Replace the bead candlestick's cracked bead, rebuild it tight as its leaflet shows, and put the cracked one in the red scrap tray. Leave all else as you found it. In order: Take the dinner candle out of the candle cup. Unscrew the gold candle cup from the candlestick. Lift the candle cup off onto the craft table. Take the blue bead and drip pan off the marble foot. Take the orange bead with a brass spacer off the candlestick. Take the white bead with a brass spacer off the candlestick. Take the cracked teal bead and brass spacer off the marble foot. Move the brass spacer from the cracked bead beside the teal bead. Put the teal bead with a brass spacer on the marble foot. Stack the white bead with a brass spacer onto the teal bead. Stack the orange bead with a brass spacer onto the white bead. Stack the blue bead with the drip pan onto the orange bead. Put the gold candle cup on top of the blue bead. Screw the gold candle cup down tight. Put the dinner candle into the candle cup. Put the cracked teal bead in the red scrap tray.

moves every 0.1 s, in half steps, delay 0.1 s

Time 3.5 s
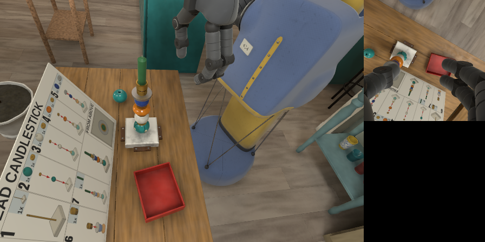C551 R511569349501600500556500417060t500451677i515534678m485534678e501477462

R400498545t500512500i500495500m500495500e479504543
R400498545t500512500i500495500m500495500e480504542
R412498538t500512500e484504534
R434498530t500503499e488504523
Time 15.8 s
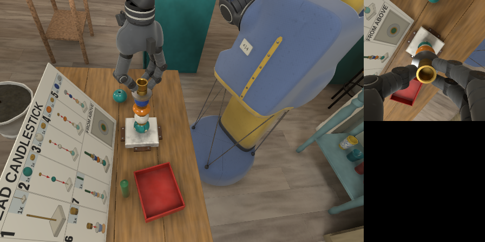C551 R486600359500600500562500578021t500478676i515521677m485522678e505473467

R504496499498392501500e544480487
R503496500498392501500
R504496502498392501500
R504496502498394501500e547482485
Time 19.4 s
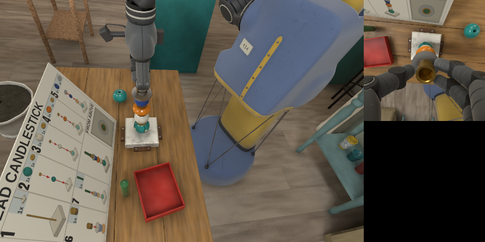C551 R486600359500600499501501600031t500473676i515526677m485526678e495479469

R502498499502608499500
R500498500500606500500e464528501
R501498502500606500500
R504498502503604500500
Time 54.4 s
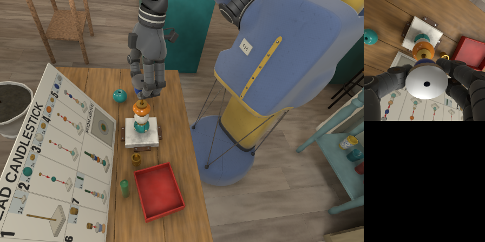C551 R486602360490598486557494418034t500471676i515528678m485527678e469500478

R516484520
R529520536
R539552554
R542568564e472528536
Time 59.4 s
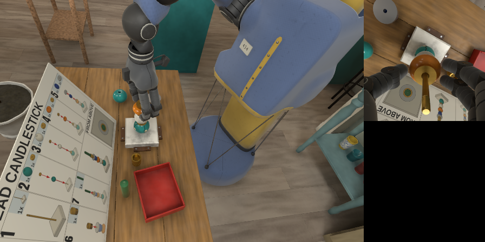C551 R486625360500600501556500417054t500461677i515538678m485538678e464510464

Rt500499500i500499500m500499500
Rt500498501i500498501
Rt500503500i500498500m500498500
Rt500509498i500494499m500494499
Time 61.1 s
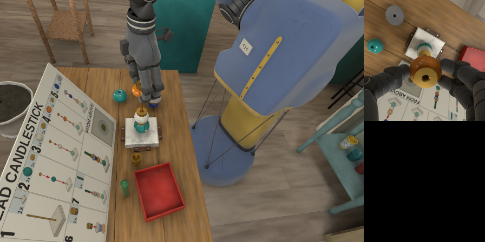C551 R486601360500600500556500417045t500466676i515533678m485534678e477494470

R537478482e515490480
R558508473e505504465
R566548470e490522454
R558576473e479536452
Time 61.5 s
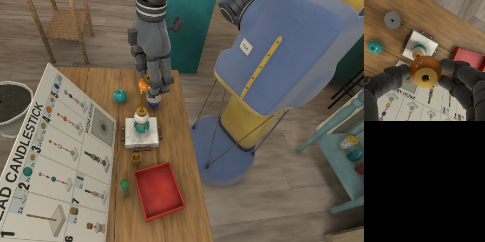C551 R495598356500600500556500417045t500466676i515533678m485534678e479494463

R551592477e472546450
R548596479e471550449
R548596479e474552446
R549594478e477552444
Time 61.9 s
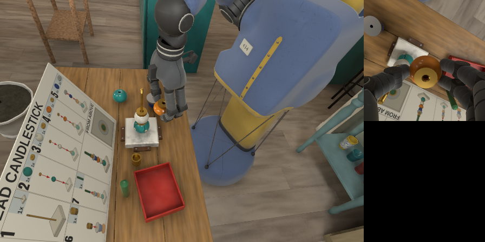C551 R505618351500600501556501417045t500466676i515533678m485534678e474503452

R549594478e480554441
R548596479e483556439
R544598482e486558439
R542596481
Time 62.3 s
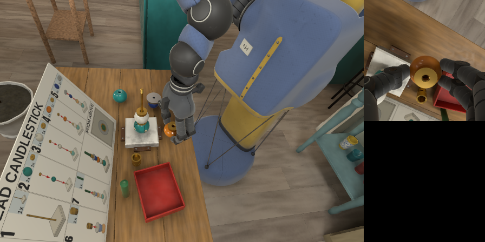C551 R513636347500600501556501417045t500466676i515533678m485534678e472511442

R531588487e475574451
R518574493
R509550498
R504526499
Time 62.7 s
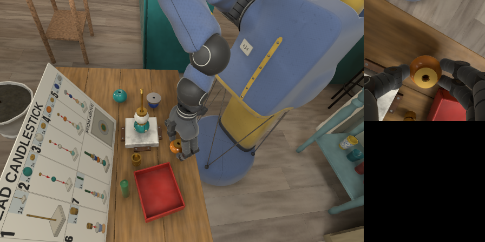C551 R519655344500600501556501417045t500466676i515533678m485534678e469524431

R503508500
hold
hold
hold
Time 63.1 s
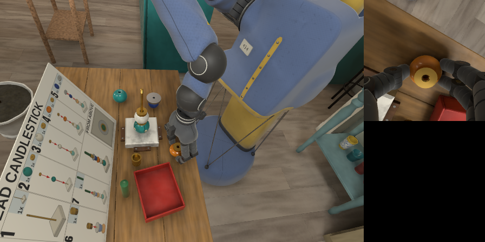C551 R519659344500600500556500417045t500466676i515533678m485534678e468527430

R503498500t500508499i500494499m500493499
Rt500503500i500498500m500498500
Rt500499500i500501500m500501500
R503496500t500498500i500502500m500502500
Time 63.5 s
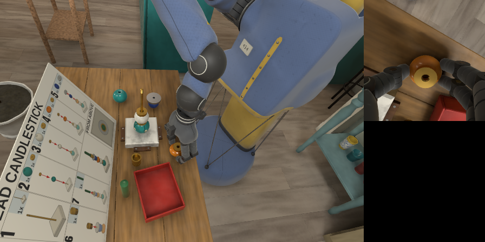C551 R519659344500600500556500417047t500465677i515534678m485535678e468527430

R501480502t500497500i500503500m500503500
R498458507t500501500i500500499m500500499
R485436523495500507500t500500499i500500499m500500499e504454543
R473426540490500513500i500500501m500499500
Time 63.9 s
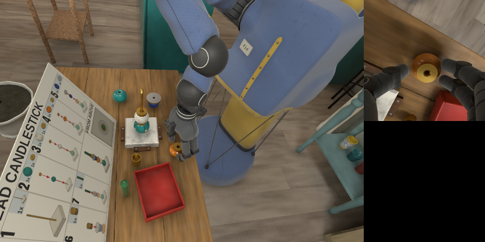C551 R518651347498600499556500417050t500464676i515535677m485536677e468522435

R465424555488500517500t500499500i500501501m500501501
R457430561490500519500
R446436554490500519500t500499501e503452586
R436444545490500519500e503458583
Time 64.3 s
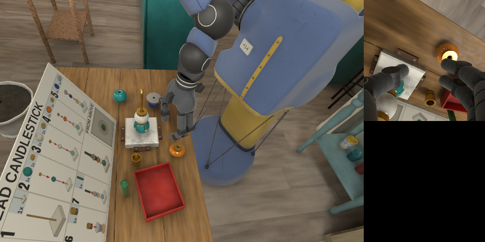C551 R510638357487599491556499417052t500463676i515536678m485537678e468512448

R423454526490500519500e499472571
R416466512490500519500e493486555
R425490500491500515500e490502532
R444508494495502512500t500504500i500496500m500496500e487512513
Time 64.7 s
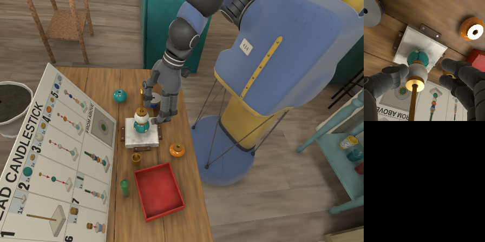C551 R493630361476595483557499418052t500462677i515536678m485537678e468506463

R469528494t500503499i500497499m500497499e485522494
R489534496t500503500i500497500m500497500e484524487
R500524500t500504499i500497499m500497499e488516492
Rt500507498i500494499m500494499
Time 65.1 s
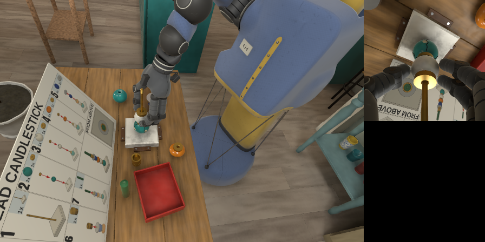C551 R486636360472594481556500417045t500466676i515533678m485534678e465509464

Rt500500501i500499500m500499500
Rt500498501m500501501
Rt500503500i500498500m500498500
Rt500509498i500494499m500494499
Rt500512497i500491498m500491498
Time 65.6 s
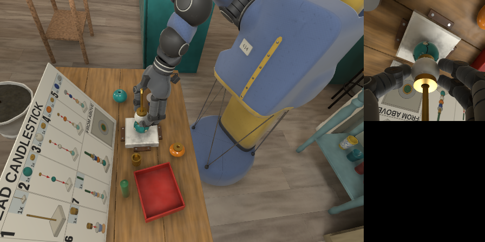C551 R487636361472594481556500417041t500468676i515531678m485532678e465509463

hold
Rt500511497i500491498m500491498
hold
Ri500491498m500491498
hold
R503494497
R503474497
R502450499
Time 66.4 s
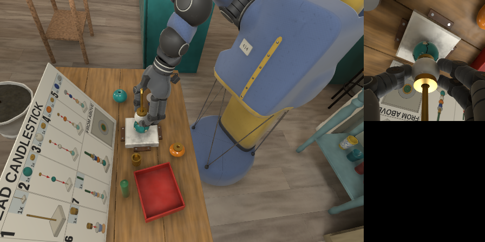C551 R487635360472594481556500417038t500469676i515530678m485530678e465509464

R503426500e517468533
R503412500e522460536
R504404499e525460537
R502404499500500500500e525462537
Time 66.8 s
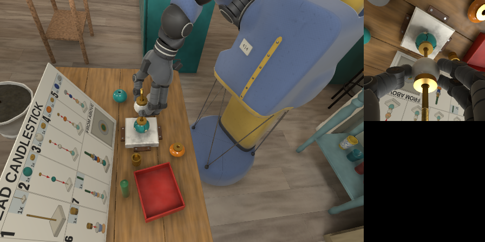C551 R487618361472594481556500417038t500469676i515530678m485530678e470501470

R502408499e527464532
R502408499e527466530
R503416500e524472527
R499432506e517478527
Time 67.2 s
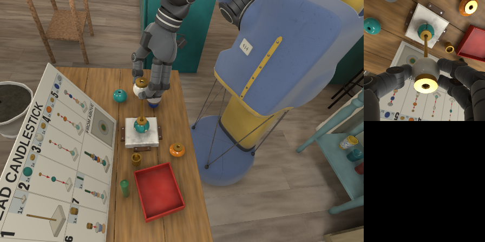C551 R486600361472594481556500417038t500469676i515530678m485530678e476493477

R492468522
R482502538
R467534558
R458552568e460538564
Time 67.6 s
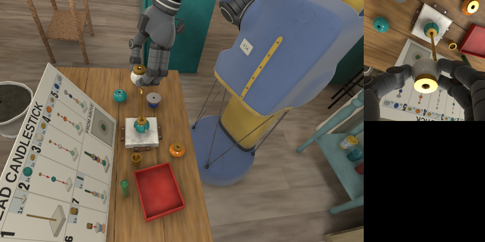C551 R483598366472594481556500417038t500469676i515530678m485530678e476493482

R449564567e457544564
R449568560e456548557
R444574551e454554548
R442578543e455558540
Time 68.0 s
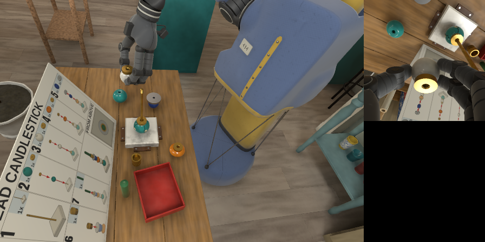C551 R472612380472594481556500417038t500469676i515530678m485530678e467501495

R439580532e456560531
R438582525e458562524
R437582521e458562519
R437582518e460564517
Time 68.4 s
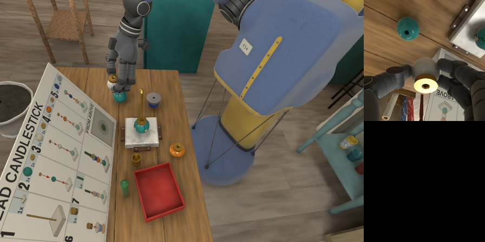C551 R459630386472594481556500417038t500469676i515530678m485530678e459513501

R437584515e463564515
R443586516e465564514
R459580510e468556505
R479570506e475548495
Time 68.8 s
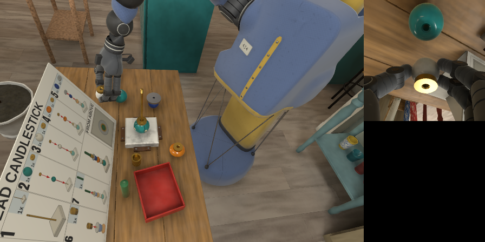C551 R445650389473594481556500417038t500469676i515530678m485530678e450528504

R494548502
R502526499
hold
R503500500
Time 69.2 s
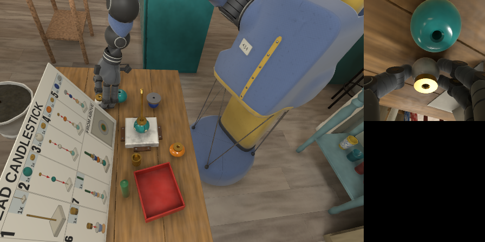C551 R444657390472594481556500417038t500469676i515529678m485530678e447532502

hold
hold
R503496500
hold
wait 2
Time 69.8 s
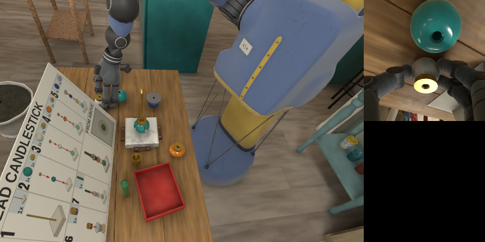C551 R444657390472594481556500417039t500469676i515530678m485531678e447532503

R502498499t500510497i500492498m500493498
R502500499t500504499i500497499m500497499
Rt500499500i500501500m500501500
R502496499t500498500i500502500m500502500
R506476498t500497500i500503500m500503500
R513450497t500499500i500501500m500501500
R536428491t500497500i500503500m500503500e520460502
R565424485t500492500i500508500m500507500e525450487
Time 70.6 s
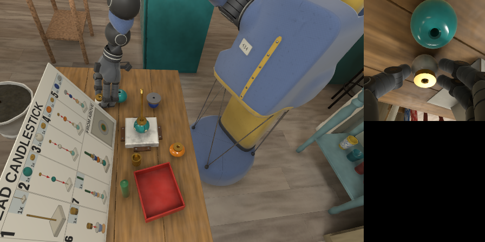C551 R444653390472594481556500417044t500466676i515532678m485533678e448530503

R590440481m500507500e526450468
R605462476e522460454
R611476474e522464441
R613478474e522464435
